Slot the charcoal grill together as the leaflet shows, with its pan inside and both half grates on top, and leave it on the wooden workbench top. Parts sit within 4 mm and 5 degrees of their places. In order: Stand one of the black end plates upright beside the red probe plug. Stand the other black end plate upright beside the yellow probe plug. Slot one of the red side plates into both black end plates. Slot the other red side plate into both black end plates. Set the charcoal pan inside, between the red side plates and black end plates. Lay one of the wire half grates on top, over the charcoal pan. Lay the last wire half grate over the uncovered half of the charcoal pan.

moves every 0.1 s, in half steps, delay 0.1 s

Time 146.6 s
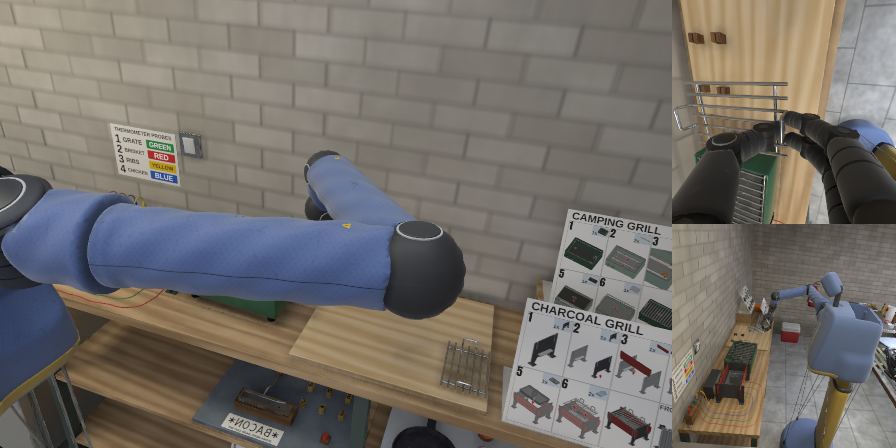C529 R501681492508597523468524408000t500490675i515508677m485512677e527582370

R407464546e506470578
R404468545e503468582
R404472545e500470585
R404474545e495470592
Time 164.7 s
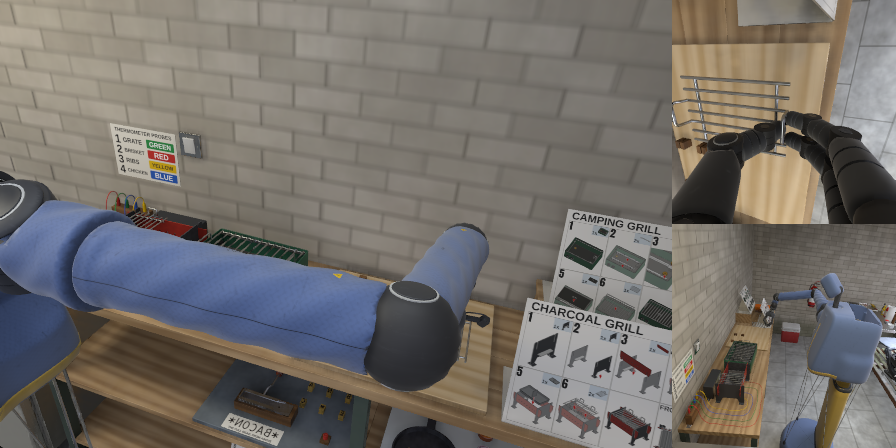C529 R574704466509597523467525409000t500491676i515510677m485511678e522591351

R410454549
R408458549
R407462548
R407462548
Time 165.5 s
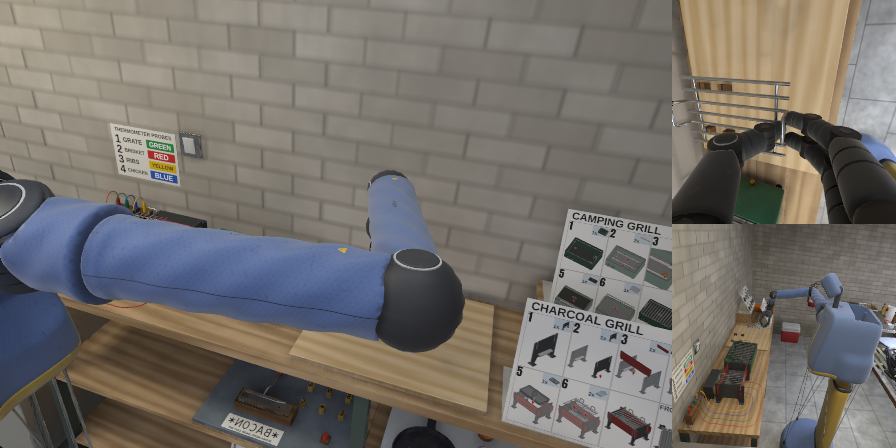C529 R535687488509597523467524409000t500491675i515510677m485511678e525586362

R406470544e508478549
R406470544e507478556
R406468544e506472558
R404470545e504466564
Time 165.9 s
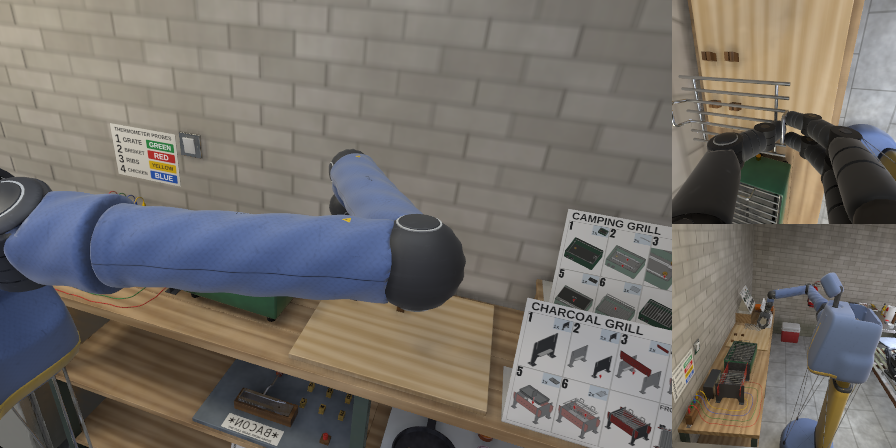C529 R515681498509597523467524409000t500491675i515510677m485511678e527580375

R403472543
R403474543
R403474543
R401476544e494468581
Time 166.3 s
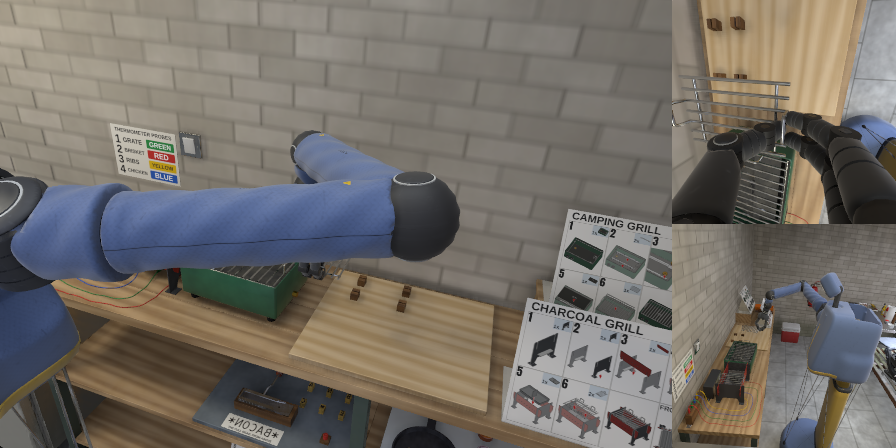C529 R494676508509597523467525409000t500491675i515510677m485511678e528573392

R400478542e492470585
R400480542e488472586
R400484542e483474591
R400490542e481480591
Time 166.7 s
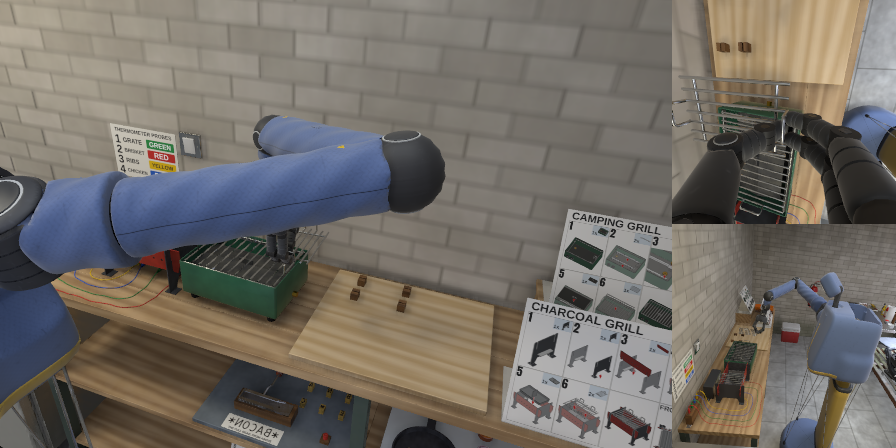C529 R473672518508597523467524409000t500491675i515510677m485511678e525565413

R400492542e478484593
R400498540e472484595
R399502538502498499500e467490598
R398506536e464494597
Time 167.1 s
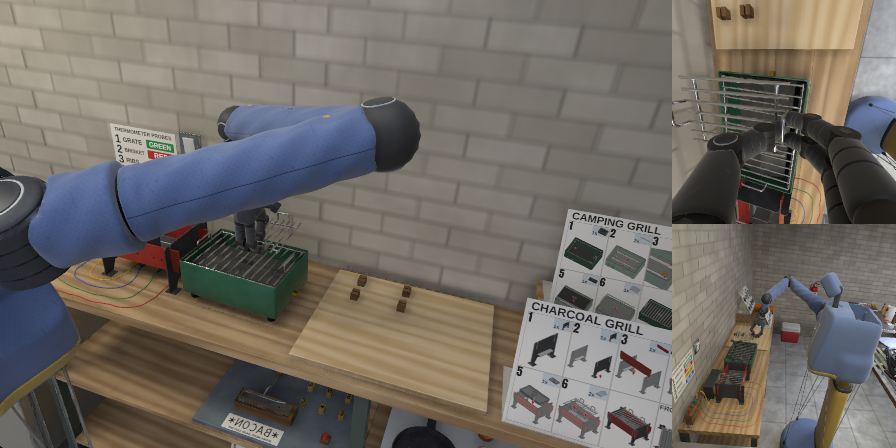C529 R452671527508597523467524409000t500491675i515510677m485511678e519559437

R398508536e460496597
R398506536e453498597
R398506536e448500595
R397506535e443500593
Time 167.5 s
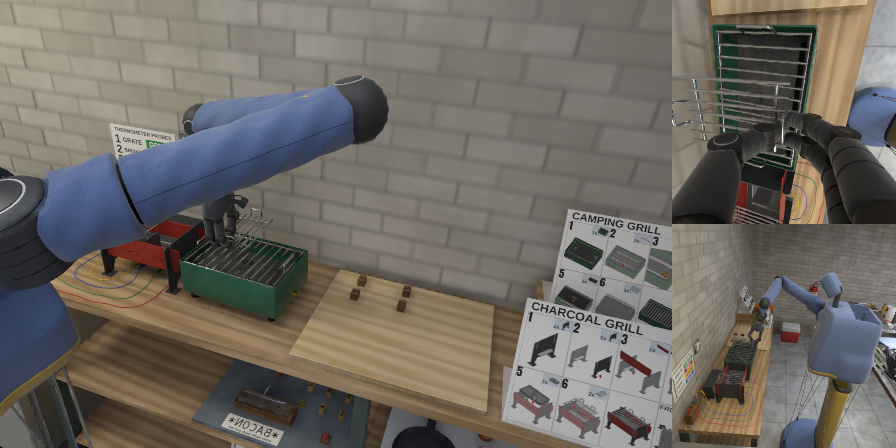C529 R430674536508597523468524408000t500491675i515510677m485511678e507557462

R397506535t500519490m500482492e439492588
R397506535e422466587
R397506535e416466583
R397506535e423490578
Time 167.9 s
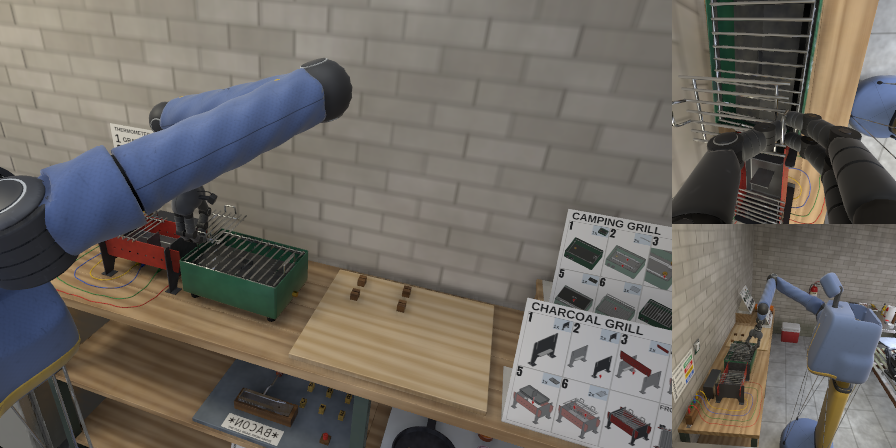C529 R408676544508597523468524408000t500491675i515510677m485511678e490553484

R396510533e428508574
R399512534e424512571
R401514533503500501500e424516566
R408514530e429518558
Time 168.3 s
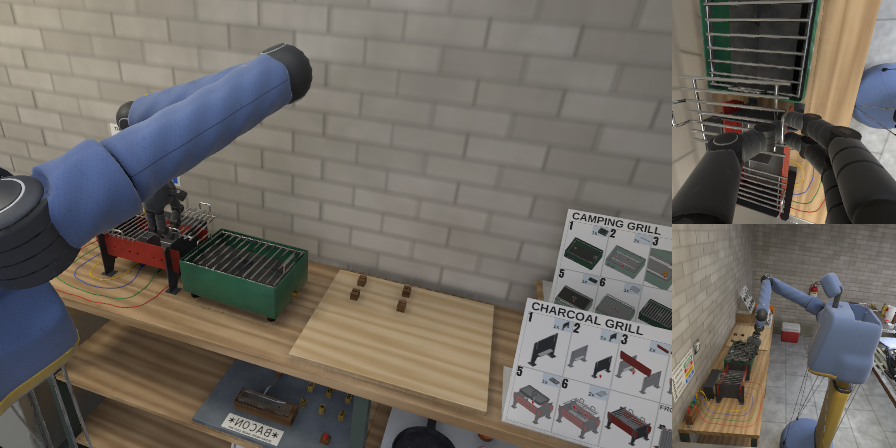C529 R386679552508597523468524408000t500491675i515510677m485511677e471552502

R420514527e436518548
R441508520e457516532
R463502510e475510518
R482500504e492508508
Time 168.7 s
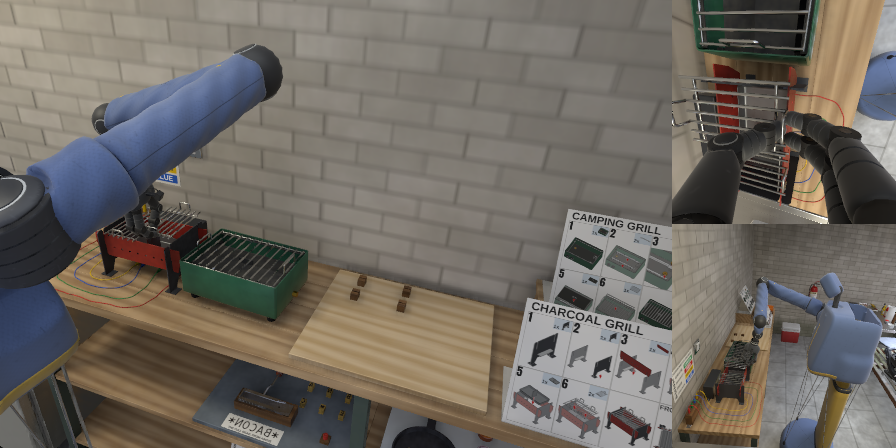C529 R369682558508597523468524408000t500491675i515510677m485511678e456555513

R491498500e499506503
R496498500e503506501
Re502502499
hold
